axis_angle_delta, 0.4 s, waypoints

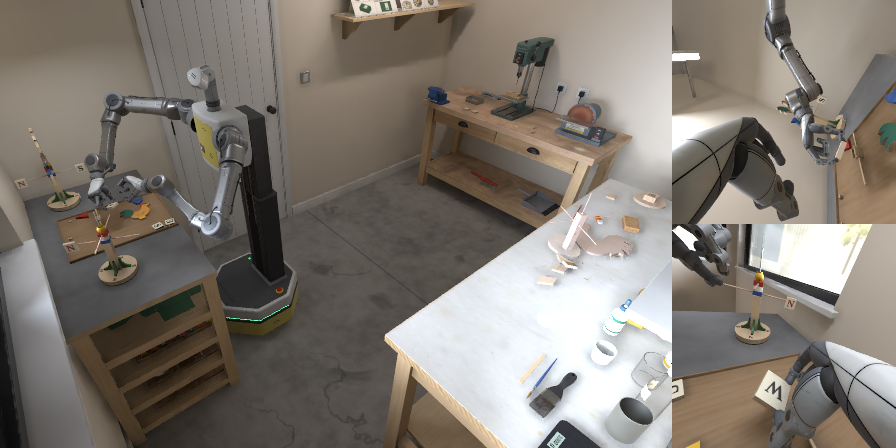R 610 -176 979, -20 30 -93, 73 68 7, 24, tips 15 23 122, 17 78 123, 7 48 68, -11 47 60. L 554 -15 1104, 69 -33 -64, -13 82 -56, 12, tips 16 -30 122, 18 -71 124, 7 -47 80, -11 -44 71. Base. Camera 750 1804 2081, -50 -63 -59, -78 62 0

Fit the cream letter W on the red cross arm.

right position: -1.0 4.9 3.0; rotation: 0.47 0.44 -0.76 24.7; gripper: 0.8; thumb: 0.1 1.1 -0.3; index: 0.2 -1.2 -0.3; middle: 0.0 0.0 0.0; ring: 0.0 0.0 0.0
left position: 0.0 0.0 0.0; gripper: 1.3; thumb: 0.0 0.0 0.0; index: 0.0 0.0 0.0; middle: 0.0 0.0 0.0; ring: 0.0 0.0 0.0
base: 0.0 0.0 0.0
